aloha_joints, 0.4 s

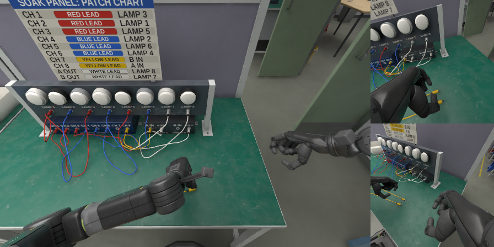R joints 55 90 -70 121 107 -38 10, 348 -281 1028, -20 46 -86, 95 31 -6, 13, tips 17 27 106, 17 67 108, 6 44 74, -10 40 66, -21 39 59. L joints 26 21 -68 124 -3 -89 94, 346 -26 919, 9 -40 -91, -97 -24 0, 13, tips 17 -27 106, 17 -67 108, 7 -44 74, -10 -40 66, -21 -39 60. Torso joints 393. Base. Head 0 47. Camera 73 -2 1485, 68 0 -73, 0 -100 0
[0.462, 0.367, -1.182, 2.162, -0.057, -1.556, 1.642, 0.13, 0.017, -0.027, 0.106, 0.017, -0.067, 0.108, 0.007, -0.044, 0.074, -0.010, -0.040, 0.066, -0.021, -0.039, 0.060, 0.954, 1.574, -1.228, 2.108, 1.861, -0.656, 0.179, 0.14, 0.017, 0.027, 0.106, 0.017, 0.067, 0.108, 0.006, 0.044, 0.074, -0.010, 0.040, 0.066, -0.021, 0.039, 0.059, 0.393, 0.000, 0.000, 0.000, 0.001, 0.821]

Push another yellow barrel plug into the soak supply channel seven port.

[0.467, 0.368, -1.174, 2.147, -0.044, -1.544, 1.638, 0.14, 0.017, -0.027, 0.107, 0.017, -0.067, 0.108, 0.007, -0.044, 0.074, -0.010, -0.040, 0.066, -0.021, -0.039, 0.059, 0.957, 1.554, -1.226, 2.091, 1.853, -0.667, 0.188, 0.13, 0.017, 0.027, 0.106, 0.017, 0.067, 0.108, 0.006, 0.044, 0.073, -0.010, 0.040, 0.065, -0.021, 0.039, 0.059, 0.393, -0.014, -0.001, 0.000, 0.000, 0.820]
